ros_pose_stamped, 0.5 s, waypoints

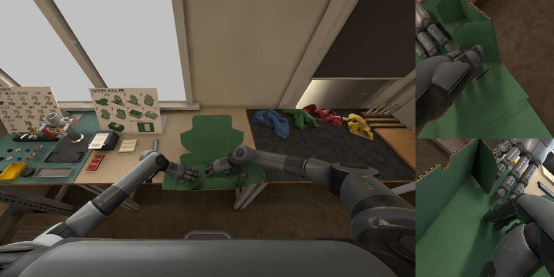R 442 -58 816, 2 3 -100, -1 100 3, 96, tips 17 -11 121, 29 106 123, 6 107 124, -18 107 121. L 415 153 813, -1 0 -100, 1 100 0, 28, tips 58 -103 74, 33 -142 97, 6 -153 101, -22 -142 100. Base. Head 0 52. Camera 124 0 1547, 62 0 -79, 0 -100 0
right_pose: {position: {x: 0.4421, y: -0.0585, z: 0.8163}, orientation: {x: -0.003, y: 1.000, z: 0.014, w: 0.008}}
right_gripper: {position: 0.0960}
right_thumb: {thumb_x: 0.0174, thumb_y: -0.0114, thumb_z: 0.1213}
right_index: {index_x: 0.0291, index_y: 0.1063, index_z: 0.1234}
right_middle: {middle_x: 0.0056, middle_y: 0.1072, middle_z: 0.1242}
right_ring: {ring_x: -0.0180, ring_y: 0.1068, ring_z: 0.1211}
left_pose: {position: {x: 0.4153, y: 0.1535, z: 0.8132}, orientation: {x: -0.006, y: -1.000, z: -0.001, w: 0.003}}
left_gripper: {position: 0.0278}
left_thumb: {thumb_x: 0.0580, thumb_y: -0.1032, thumb_z: 0.0741}
left_index: {index_x: 0.0332, index_y: -0.1420, index_z: 0.0969}
left_middle: {middle_x: 0.0056, middle_y: -0.1531, middle_z: 0.1012}
left_ring: {ring_x: -0.0216, ring_y: -0.1421, ring_z: 0.1000}
base: {forward: 0.0000, left: 0.0000, turn_left: 0.000}
head: {pan: -0.001, tilt: 0.908}

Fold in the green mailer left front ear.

right_pose: {position: {x: 0.4414, y: -0.0595, z: 0.8103}, orientation: {x: -0.002, y: 1.000, z: 0.013, w: 0.006}}
right_gripper: {position: 0.0866}
right_thumb: {thumb_x: 0.0172, thumb_y: -0.0083, thumb_z: 0.1218}
right_index: {index_x: 0.0294, index_y: 0.1062, index_z: 0.1235}
right_middle: {middle_x: 0.0056, middle_y: 0.1042, middle_z: 0.1262}
right_ring: {ring_x: -0.0182, ring_y: 0.1070, ring_z: 0.1215}
left_pose: {position: {x: 0.4063, y: 0.1474, z: 0.8126}, orientation: {x: -0.011, y: -1.000, z: -0.001, w: 0.002}}
left_thumb: {thumb_x: 0.0575, thumb_y: -0.1035, thumb_z: 0.0741}
left_index: {index_x: 0.0332, index_y: -0.1420, index_z: 0.0968}
left_middle: {middle_x: 0.0056, middle_y: -0.1532, middle_z: 0.1010}
left_ring: {ring_x: -0.0215, ring_y: -0.1440, ring_z: 0.0972}
head: {pan: -0.002, tilt: 0.908}
